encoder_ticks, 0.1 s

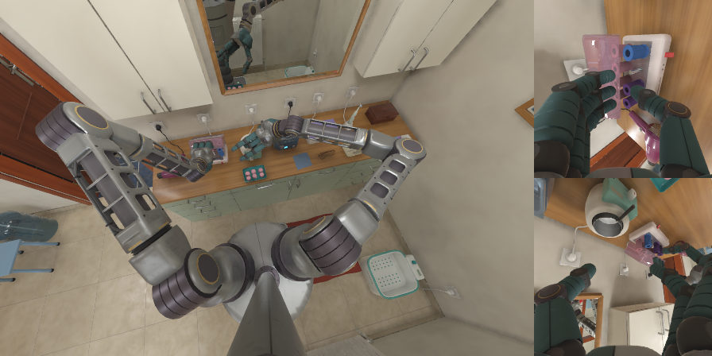R joints 65 77 74 124 63 -44 115, 719 -96 295, 53 47 -71, -66 75 0, 120, tips 0 -75 232, 37 164 207, 0 73 234, -37 161 209. L joints 16 56 2 122 -1 -50 -28, 760 220 161, 76 -5 -65, -64 5 -76, 31, tips 0 31 232, 37 -28 234, 0 -28 235, -37 -28 234. Torso joints 284. Camera 36 -15 1163, 41 -10 -91, -23 -97 0
2789,2927,2891,3456,2770,1542,3356,120,0,-75,232,37,164,207,0,73,234,-37,161,209,2232,2687,2069,3439,2034,1480,1725,31,0,31,232,37,-28,234,0,-28,235,-37,-28,234,284

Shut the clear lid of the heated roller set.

2788,2927,2891,3456,2769,1542,3358,120,0,-76,232,37,163,207,0,73,234,-37,166,204,2261,2733,2061,3449,1987,1417,1732,30,0,31,232,37,-27,235,0,-27,235,-37,-27,235,284
